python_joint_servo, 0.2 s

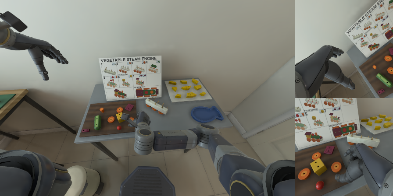R joints 9 44 -92 114 -6 -99 131, 393 89 66, 30 55 -77, 87 -49 -1, 45, tips 15 6 124, 15 87 125, 6 44 74, -10 40 66, -21 39 60. L joints 73 95 -43 91 84 -102 16, 451 388 358, 0 0 -100, -100 0 0, 96, tips 15 12 123, 21 -106 124, 4 -106 125, -13 -107 122, -28 -104 102. Torso joints 579. Base. Camera 111 6 578, 66 2 -75, 3 -100 0
right.servo_j([0.149, 0.775, -1.601, 1.983, -0.099, -1.721, 2.294])
right.gripper.move(0.045)
right.move_thumb(0.015, 0.006, 0.124)
right.move_index(0.015, 0.087, 0.125)
right.move_middle(0.006, 0.044, 0.074)
right.move_ring(-0.010, 0.040, 0.066)
right.move_little(-0.021, 0.039, 0.060)
left.servo_j([1.282, 1.656, -0.752, 1.593, 1.470, -1.773, 0.285])
left.gripper.move(0.096)
left.move_thumb(0.015, 0.012, 0.123)
left.move_index(0.021, -0.106, 0.124)
left.move_middle(0.004, -0.106, 0.125)
left.move_ring(-0.013, -0.107, 0.122)
left.move_little(-0.028, -0.104, 0.102)
torso.move(0.579)
base.move(0.000, 0.000, 0.000)

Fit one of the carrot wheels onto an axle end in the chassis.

right.servo_j([0.097, 0.759, -1.604, 1.927, -0.146, -1.739, 2.348])
right.gripper.move(0.044)
right.move_ring(-0.010, 0.040, 0.065)
left.servo_j([1.280, 1.660, -0.751, 1.592, 1.471, -1.774, 0.287])
torso.move(0.578)
